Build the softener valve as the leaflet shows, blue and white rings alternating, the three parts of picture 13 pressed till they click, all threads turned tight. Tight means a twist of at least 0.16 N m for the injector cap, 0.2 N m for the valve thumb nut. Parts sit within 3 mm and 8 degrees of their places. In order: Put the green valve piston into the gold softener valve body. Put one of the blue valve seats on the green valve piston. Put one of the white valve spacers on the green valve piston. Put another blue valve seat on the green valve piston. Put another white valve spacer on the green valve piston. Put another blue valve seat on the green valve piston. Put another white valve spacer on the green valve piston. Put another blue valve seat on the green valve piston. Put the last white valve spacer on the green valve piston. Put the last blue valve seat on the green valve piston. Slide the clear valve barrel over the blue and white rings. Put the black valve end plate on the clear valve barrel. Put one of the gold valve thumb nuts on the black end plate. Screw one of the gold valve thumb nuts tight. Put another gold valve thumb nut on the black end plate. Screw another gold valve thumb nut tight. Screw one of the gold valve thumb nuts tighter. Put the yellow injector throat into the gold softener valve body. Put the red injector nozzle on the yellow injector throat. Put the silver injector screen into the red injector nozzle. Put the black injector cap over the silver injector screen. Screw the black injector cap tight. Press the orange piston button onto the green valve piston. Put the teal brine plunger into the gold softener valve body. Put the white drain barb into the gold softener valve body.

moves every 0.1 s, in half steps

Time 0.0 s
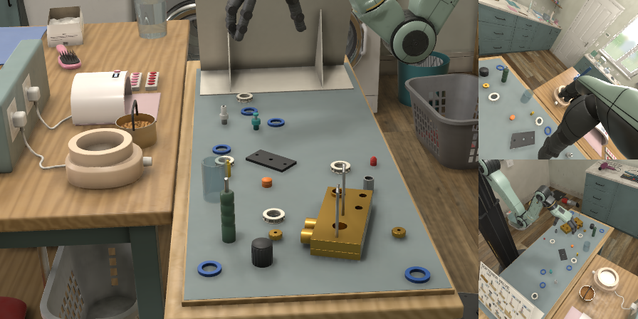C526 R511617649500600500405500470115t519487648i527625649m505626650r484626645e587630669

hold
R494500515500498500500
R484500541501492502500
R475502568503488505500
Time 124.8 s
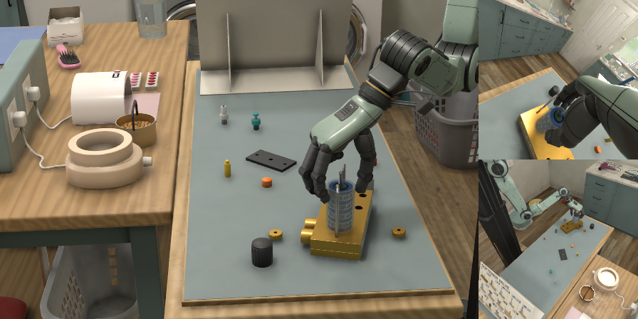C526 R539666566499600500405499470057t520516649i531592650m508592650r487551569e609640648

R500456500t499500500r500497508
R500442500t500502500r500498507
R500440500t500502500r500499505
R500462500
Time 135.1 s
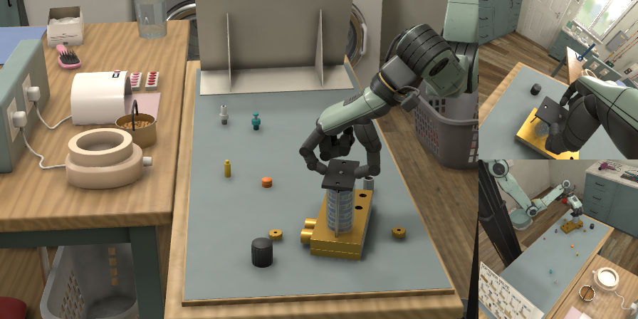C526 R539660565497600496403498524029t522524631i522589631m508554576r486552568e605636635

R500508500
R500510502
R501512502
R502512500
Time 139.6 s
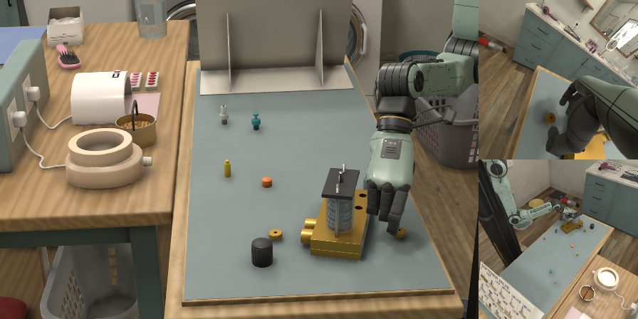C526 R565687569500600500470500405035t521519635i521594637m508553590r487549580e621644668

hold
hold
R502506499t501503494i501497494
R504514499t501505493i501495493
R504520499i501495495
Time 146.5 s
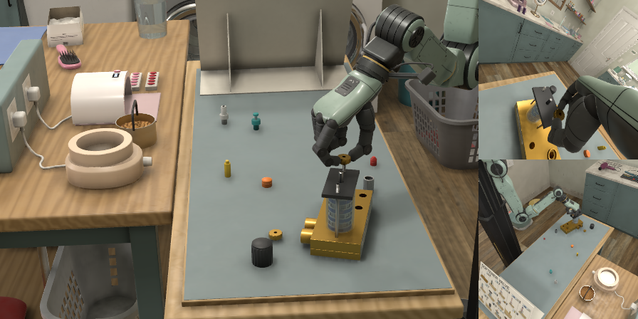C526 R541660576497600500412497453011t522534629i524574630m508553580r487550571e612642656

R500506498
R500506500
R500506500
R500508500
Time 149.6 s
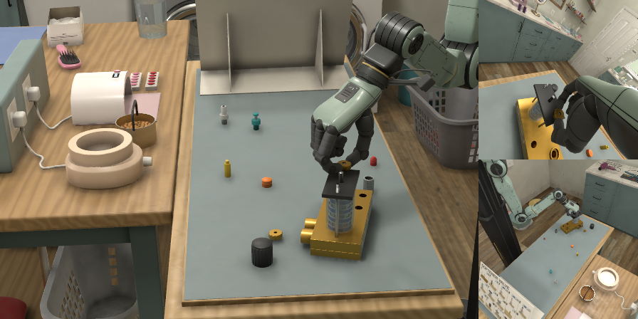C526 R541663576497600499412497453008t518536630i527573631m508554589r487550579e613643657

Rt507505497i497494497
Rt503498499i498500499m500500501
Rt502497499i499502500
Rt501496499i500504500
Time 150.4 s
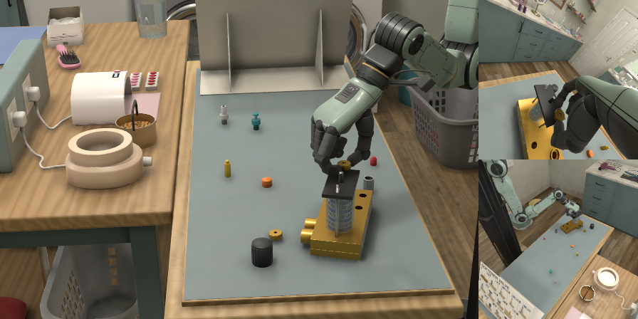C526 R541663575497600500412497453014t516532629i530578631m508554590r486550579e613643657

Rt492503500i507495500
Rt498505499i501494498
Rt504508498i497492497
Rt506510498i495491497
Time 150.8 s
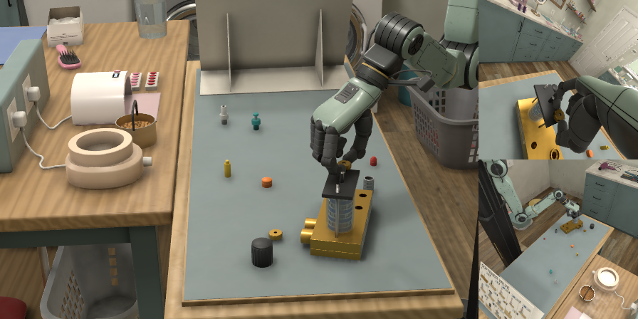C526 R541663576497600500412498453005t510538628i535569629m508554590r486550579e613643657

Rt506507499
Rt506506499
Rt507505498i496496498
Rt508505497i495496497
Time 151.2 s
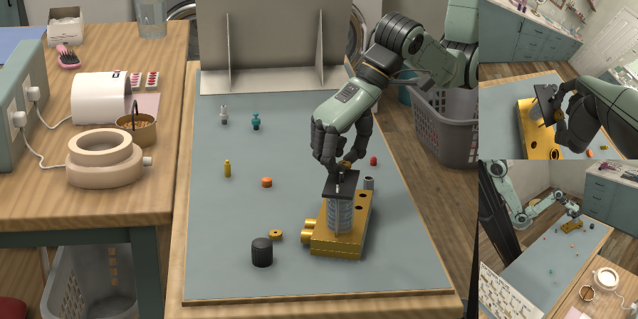C526 R541663576497600499412497453005t512537629i533570630m508554590r486550579e613643657

Rt509505497i495496497
Rt509505497i495496497
Rt508505497i495495497
Rt508505497i496494497
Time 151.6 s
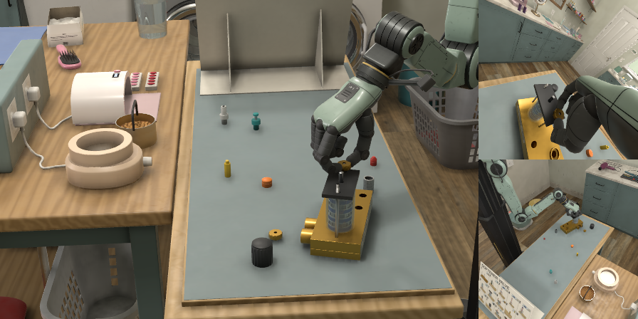C526 R541663576497600499412497453008t519536630i526574631m508554590r486550579e613643657

hold
Rt503498499i499501500
Rt501496499i499504500
Ri500504500
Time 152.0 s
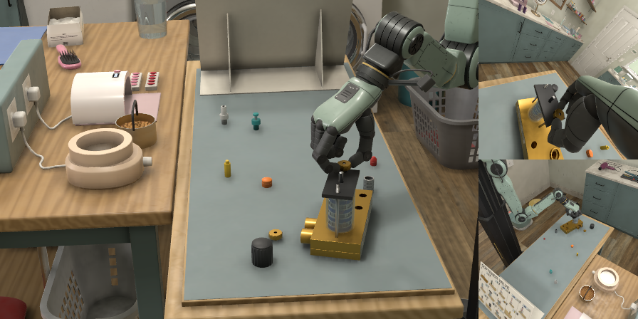C526 R541663576497600499412497453013t522533629i524576631m508554590r486550579e613643657

Rt496498500i504503500
Rt491500500i509499500
Rt487502500i511496500
Rt489503500i509495500
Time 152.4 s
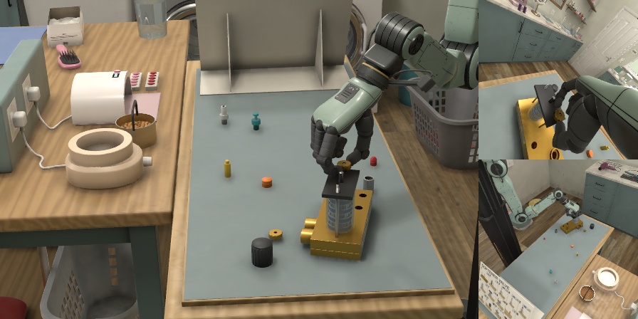C526 R541663576497600500412497453013t511533629i535575631m508554590r486550579e613643657

Rt496505500i504495499
Rt502508499i498493498
Rt506510498i495491497
Rt507507499
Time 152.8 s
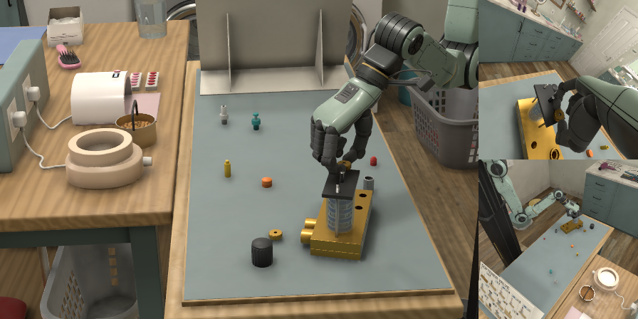C526 R541663576497600500412498453005t510538629i535569630m508554590r486550579e613643657

Rt506506498i496495498
Rt506505498
Rt507505497i496496497
Rt508505497i495496497
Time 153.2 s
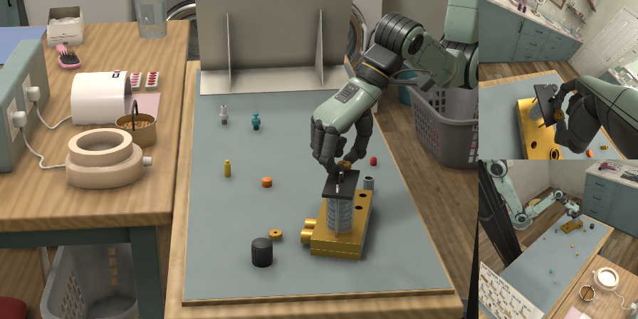C526 R541663576497600499412497453005t512537629i533570630m508554590r486550579e613643657

Rt509505497i495496497
Rt509505497i495495497
Rt509505497i496494497
hold
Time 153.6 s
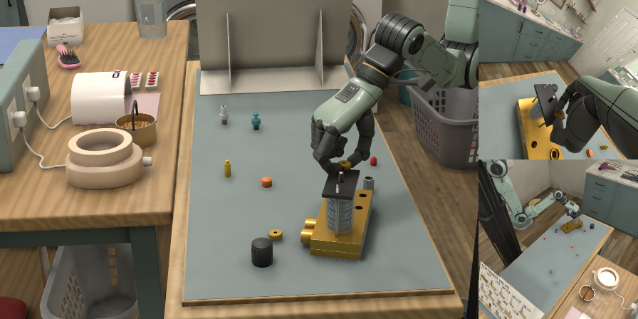C526 R541663576497600499412497453009t520536630i525574631m508554590r486550579e613643657

Rt503498499i498500500
Rt501497499i499503500
Rt501496499i500504500
Rt499498499i503503499
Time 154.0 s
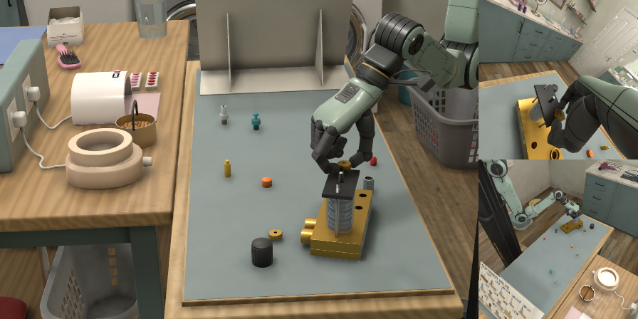C526 R541663576497600499412497453014t522532629i524576631m508554590r486550579e613643657

Rt493500500i507501500
Rt489502500i511497500
Rt488503500i511495500
Rt493504500i506495500
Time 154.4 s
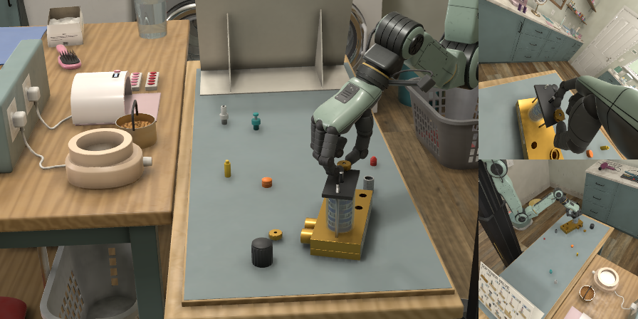C526 R541663576497600500412497453011t509534629i537574631m508554590r486550579e613643657

Rt499506500i499494499
Rt504509499i495492498
Rt506509498i495491497
Rt507506498i497494498
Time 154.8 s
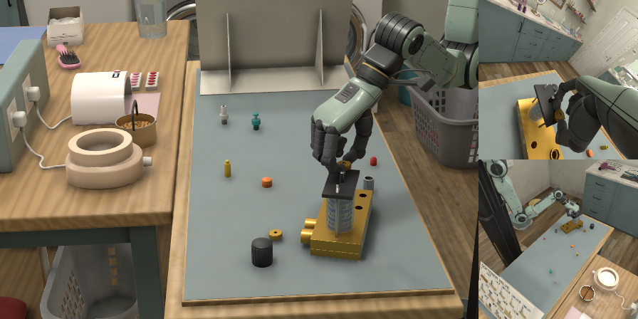C526 R541663576497600500412497453004t510538629i534569630m508554590r486550579e613643657

Ri497495498
Rt507505498i496496497
Rt508505498i495496497
Rt509505497i495496497
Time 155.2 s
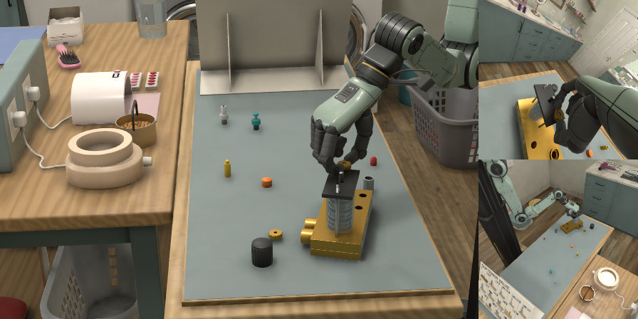C526 R541663576497600499412497453007t513537630i531571631m508554590r486550579e613643657

Rt509505497i495495497
Rt509505497i496495497
Rt508505497i497494497
Ri498493497
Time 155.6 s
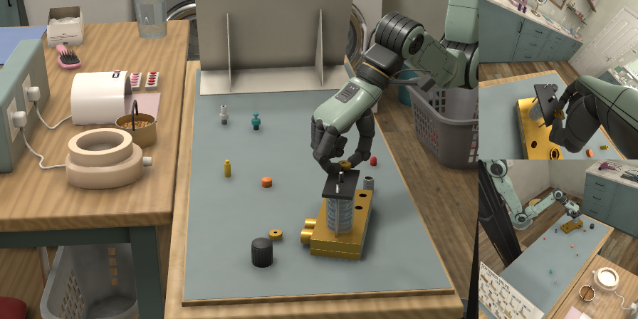C526 R541663576497600499412497453009t522535630i525574631m508554590r486550579e613643657

Rt501498499i498501500
Rt500496499i499504500
Rt499497499i501504499
Rt495499499i505502499
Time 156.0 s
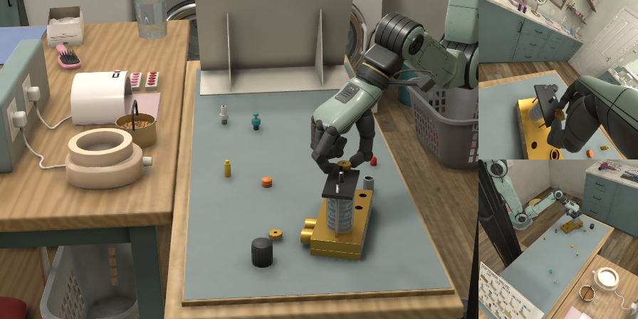C526 R541663575497600499412497453015t522532629i525577630m508554590r486550579e613643657

Rt490501500i509499500
Rt487502500i511496500
Rt491504500i509495500
Rt497505499i503494499
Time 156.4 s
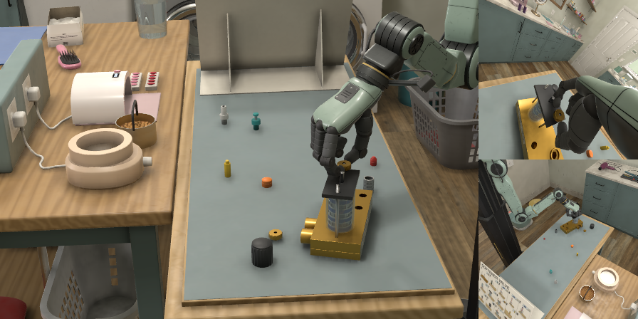C526 R541663576497600500412497453010t508535629i537573630m508554590r486550579e613643657

Rt503508499i497492498
Rt506509498i495491497
Rt507507499i496494498
Ri496495498
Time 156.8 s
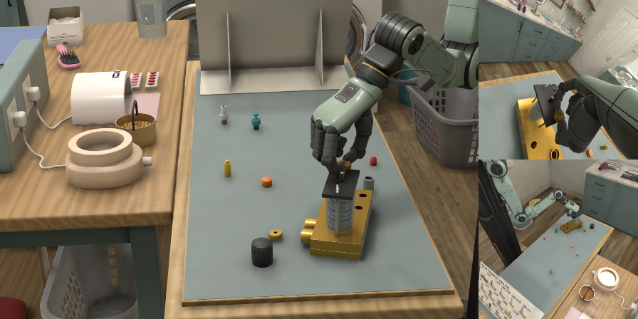C526 R541663576497600499412497453005t511538629i535569630m508554590r486550579e613643657

Rt507505498i496495498
Rt507505497i495496497
Rt508505497i495496497
Rt509505497i495495497
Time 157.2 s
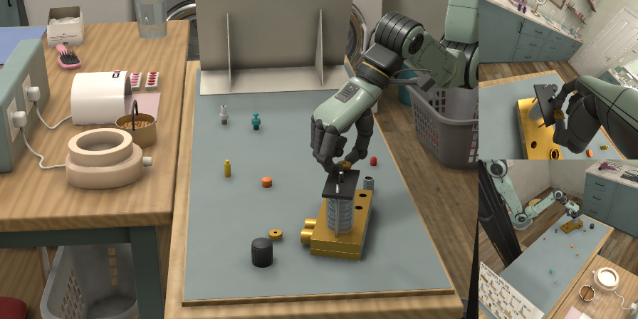C526 R541663576497600499412497453007t515537629i530572631m508554590r486550579e613643657

Rt508505497i495494497
Rt508505497i496494497
hold
Rt502498499i498500499
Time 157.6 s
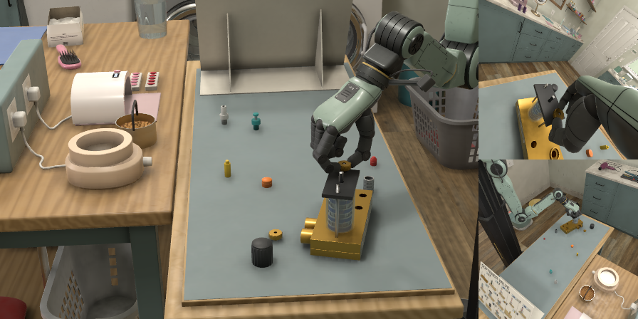C526 R541663576497600499412497453009t522536629i524574631m508554590r486550579e613643657

Rt501497499i500503499
Rt500496499i500504499
Rt497498500i503503500
Rt493500500i508500500
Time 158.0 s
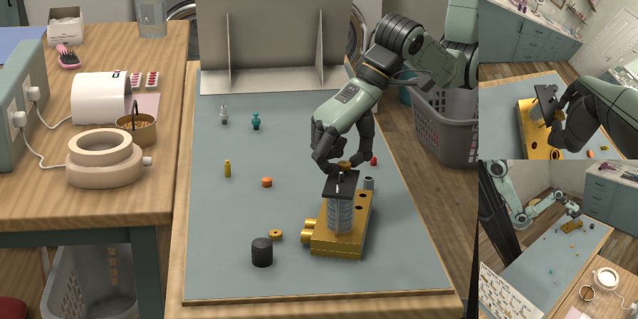C526 R541663575497600499412497453015t520531629i526578630m508554590r486550579e613643657

Rt488502500i511497500
Rt489503500i510495500
Rt494504500i505495500
Rt501507499i499493499
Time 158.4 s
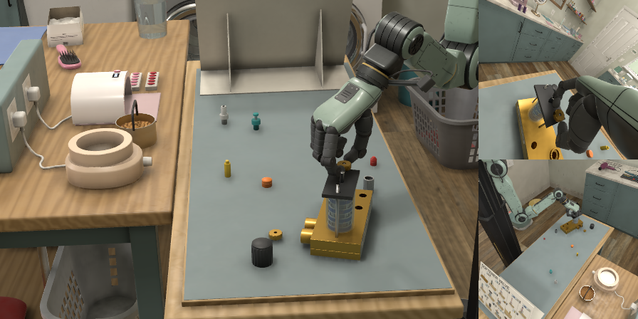C526 R541663576497600500412497453009t508535629i537573630m508554590r486550579e613643657

Rt505509498i495491497
Rt507507499
hold
Rt506505498i496495498
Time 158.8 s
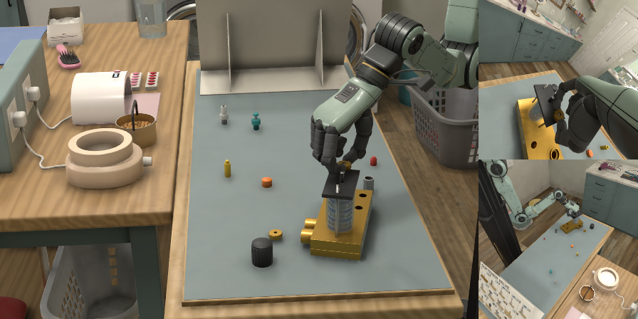C526 R541663576497600499412497453005t511538629i535569630m508554590r486550579e613643657

Rt507505498i495496498
Rt508505497i495496497
Rt508505497i495496497
Rt509505497i496495497
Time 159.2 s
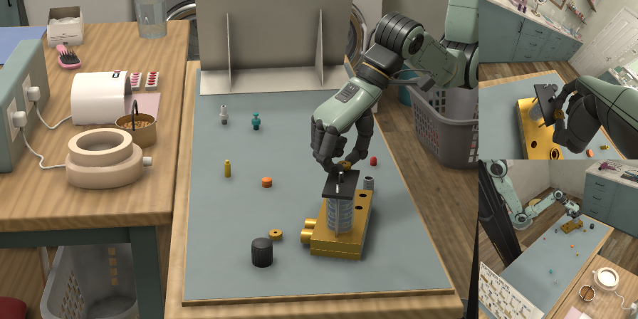C526 R541663576497600499412497453007t516537629i529573631m508554590r486550579e613643657

Rt509505497i496494497
Ri497494497
Rt503498499i497500499
Rt502497499i499502499
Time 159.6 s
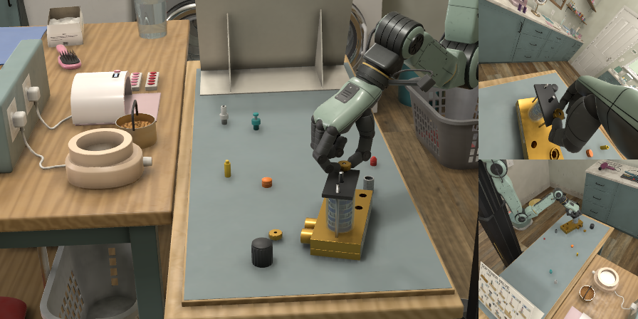C526 R541663576497600499412497453011t521534629i524574631m508554590r486550579e613643657

Rt501496499i500504500
Rt499498499i502503500
Rt494499500i506501500
Rt489501500i510498500
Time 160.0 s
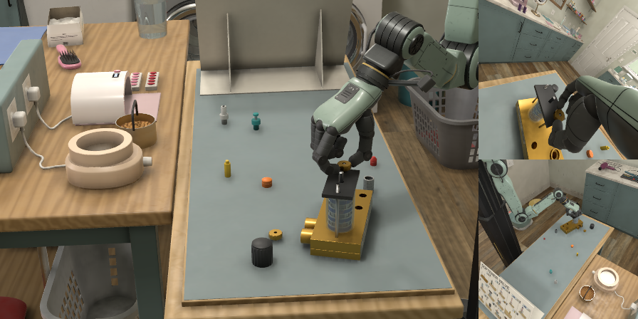C526 R541663575497600499412497453015t520532628i527578631m508554590r487550579e613643657

Rt488503500i511496500
Rt492504500i507495500
Rt498506500i501494499
Rt504508499i496492498
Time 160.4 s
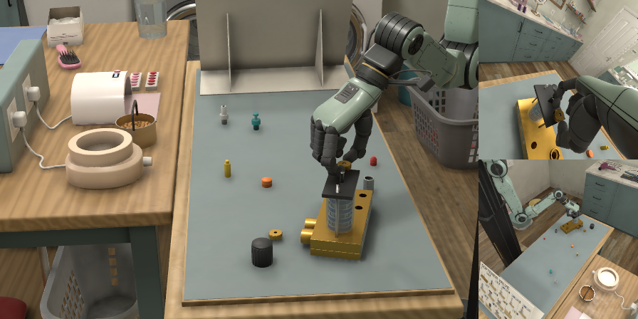C526 R541663576497600500412497453008t508536629i537572631m508554590r486550579e613643657

Rt506509498i495491497
Rt506507499i496494498
Rt506505499
Rt507505498i496496497
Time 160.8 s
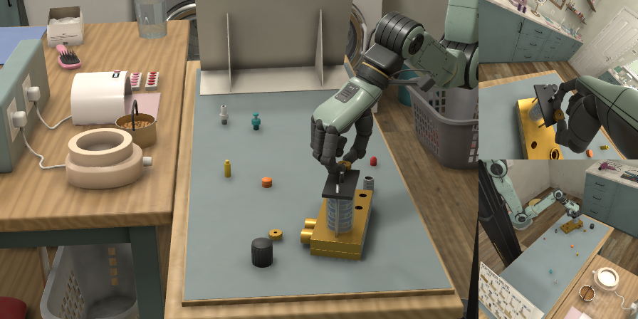C526 R541663576497600499412497453005t511538629i534570631m508554590r486550579e613643657

Rt508505497i495496497
Rt509505497i495496497
Rt509505497i495495497
Rt509505497i496494497
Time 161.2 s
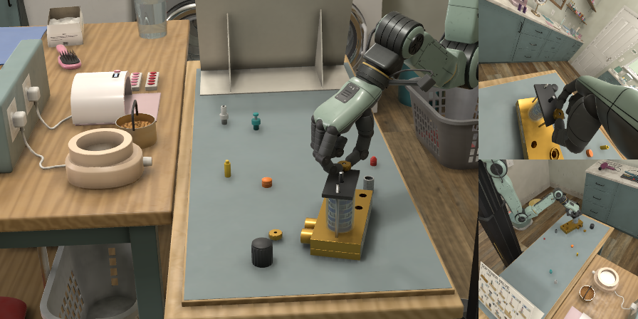C526 R541663576497600499412497453008t517536629i528573631m508554590r486550579e613643657

R499502498t508505497i497494497
Ri498493497
Rt502498499i498501499
Rt501496499i499504499
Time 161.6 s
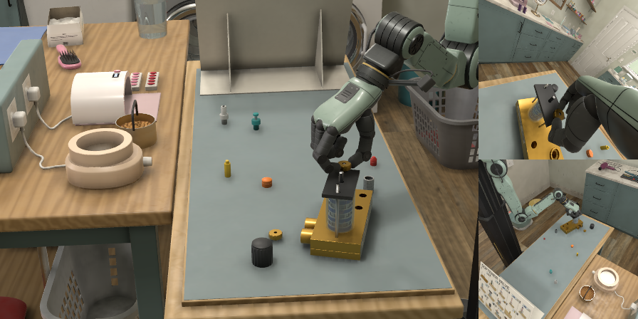C526 R541663576497600499412497453011t522534629i524575631m508554590r486550579e613643657

Rt500497499i501504500
Rt496498499i504502500
Rt491500500i509499500
Rt488502500i511497500
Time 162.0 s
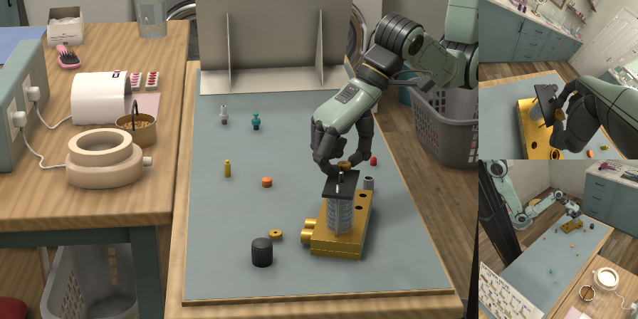C526 R541663576497600500412497453015t515532628i531577630m508554590r486550579e613643657

Rt489503500i509496500
Rt496505500i504495500
Rt502508499i498492498
Rt506510498i495491497
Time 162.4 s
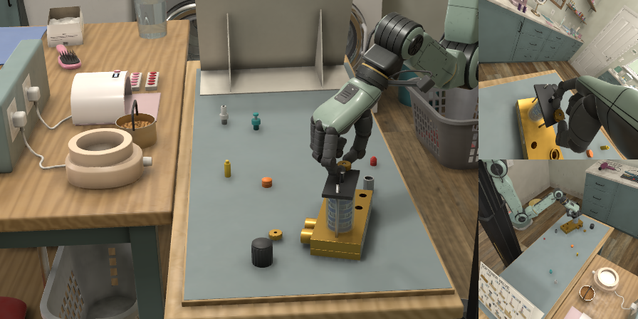C526 R541663576497600500412498453005t509537628i536570630m508554590r486550579e613643657

Rt506507499i495493498
Rt506506499
Rt506505498i496495498
Rt507505498i496495497
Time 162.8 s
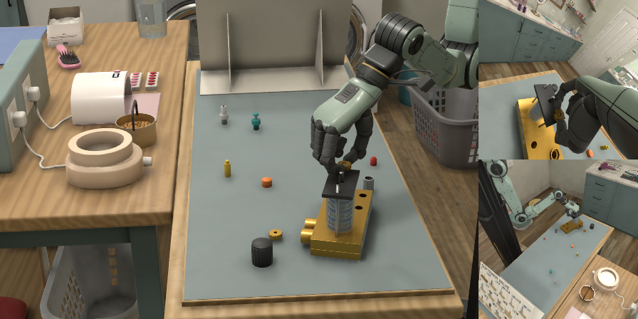C526 R541663576497600499412497453005t511537629i533570631m508554590r487550579e613643657

Rt508505498i495496497
Rt509505497i495496497
Rt509505497i495495497
Rt509505497i496494497
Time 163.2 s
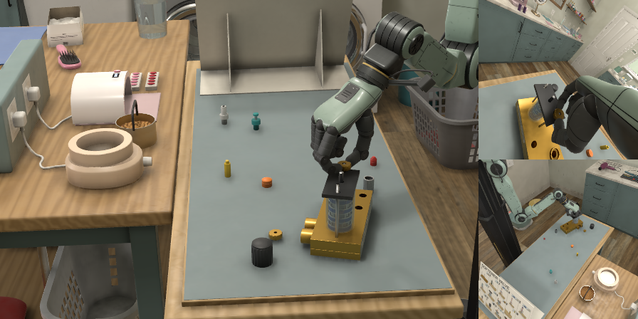C526 R541663576497600499412497453008t517536630i527574631m508554590r486550579e613643657

hold
Rt503498499i498500499
Rt501497499i500503499
Rt500496499i500504499
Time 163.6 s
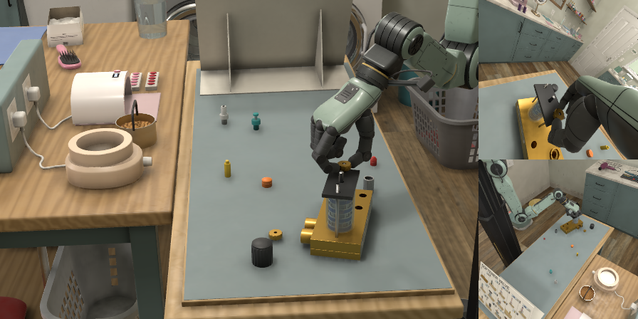C526 R541663576497600499412497453013t522533629i524576630m508554590r486550579e613643657

Rt498498499i502503500
Rt494500500i507501501
Rt489502500i511497500
Rt488503500i511495500
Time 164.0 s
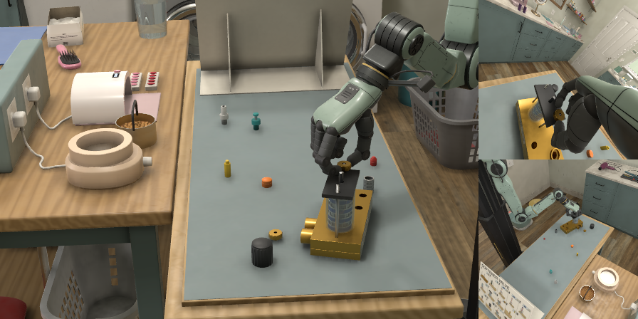C526 R541663576497600499412497453013t513533629i534576631m508554590r486550579e613643657

Rt493504500i506495500
Rt500506500i500494499
Rt505509499i496491498
Rt506509498i495491497
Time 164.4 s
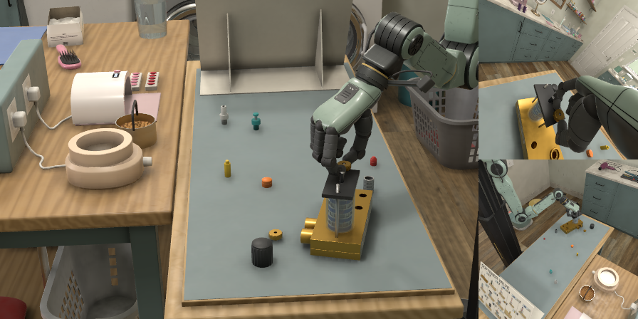C526 R541663576497600500412498453004t510538629i535569630m508554590r486550579e613643657

Rt506506498i496494498
Rt506505498i496496497
Rt507505498i496496497
Rt508505498i496496497
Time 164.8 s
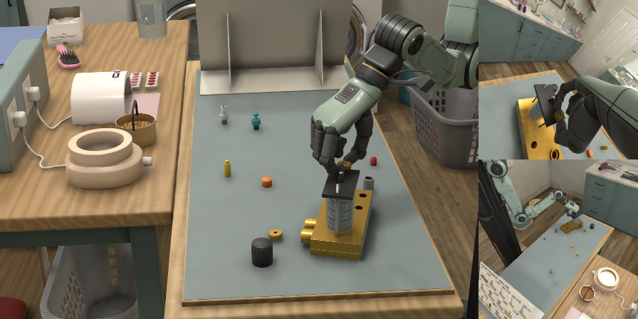C526 R541663576497600499412497453006t512537629i532570630m508554590r486550579e613643657

Rt508505497i495496497
Rt509505497i495496497
Rt508505497i495495497
Rt508505497
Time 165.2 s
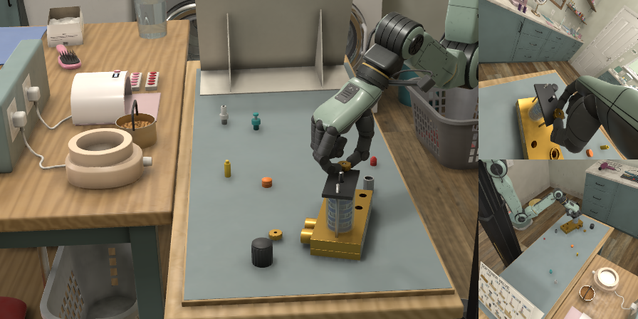C526 R541663576497600499412497453009t519536630i526574631m508554590r486550579e613643657

hold
Rt502498499i499501500
Rt501496499i500504500
Rt499496499
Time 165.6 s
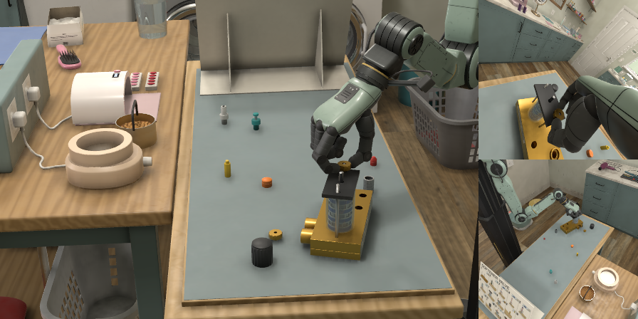C526 R541663576497600499412497453013t522532629i524576631m508554590r486550579e613643657

Rt495498500i505502500
Rt490501500i509499500
Rt488503500i511496500
Rt491504500i508495500
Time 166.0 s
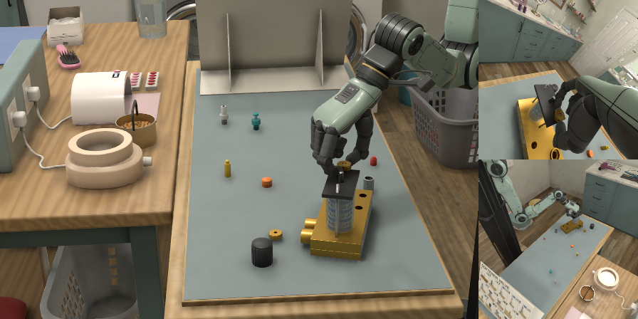C526 R541663576497600500412497453012t510533629i535575631m508554590r486550579e613643657

Rt497505500i503494499
Rt503508499i498493498
Rt506509498i495491497
Rt506507498
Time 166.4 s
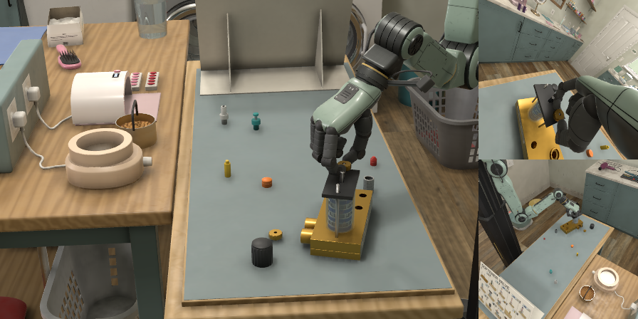C526 R541663576497600500411498454004t511538629i535569630m508554590r486550579e613643657

Rt506506498i496495498
Rt506505498
Rt507505498i495496497
Rt508505497i495496497
